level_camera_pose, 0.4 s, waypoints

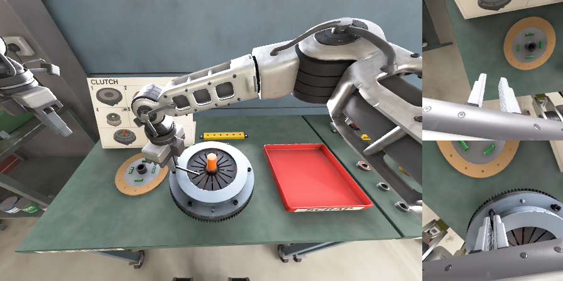R -114 354 247, 0 100 0, 35 0 94, 5. L -419 257 298, 0 100 0, 94 0 -34, 24. Base. Head 0 45. Camera 490, 0 71 71, 100 0 0
R471588312500600500535500594005 L395564325500600500594500466024 B500500500 E500500

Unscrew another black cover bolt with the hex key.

R471588313500600500445500583000 L395564324
